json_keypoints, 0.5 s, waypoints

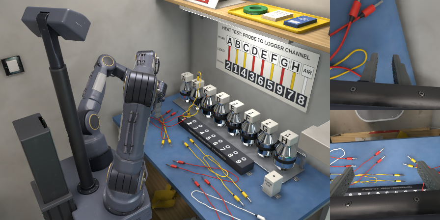R 307 33 346, 0 0 -100, 0 100 0, 110. L 558 437 81, 17 62 -76, 43 65 63, 24. Base. Camera -215 -931 1030, 44 72 -54, 83 -55 -5
{"right": {"points": [307.2, 33.2, 466.0, 306.9, -31.9, 346.1, 306.9, 98.1, 345.9]}, "left": {"points": [537.0, 362.5, 173.1, 567.3, 451.6, 95.4, 548.3, 422.6, 67.5]}, "base": [0.0, 0.0, 0.000]}

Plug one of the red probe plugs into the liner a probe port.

{"right": {"points": [307.4, 33.1, 466.0, 307.0, -32.1, 346.1, 307.0, 97.9, 345.9]}, "left": {"points": [530.9, 387.7, 173.3, 521.9, 474.5, 88.0, 488.6, 447.6, 75.8]}}
